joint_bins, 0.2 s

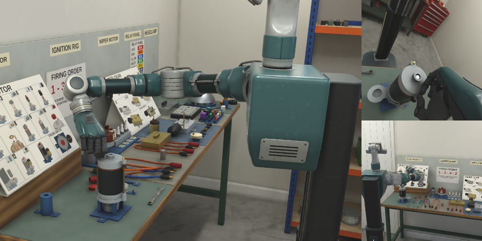R joints 78 37 -78 69 115 -99 -100, 544 -149 176, 0 -1 -100, -69 73 0, 0, tips 18 34 106, 20 55 108, 7 43 71, -9 40 63, -21 39 58. Torso joints 790. Base. Camera 159 1017 656, 11 -95 -28, -99 -13 4

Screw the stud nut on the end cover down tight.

122 142 134 144 129 154 166 0 128 129 128 128 126 128 128 128 126 128 128 126 128 128 127 128 128 128 128
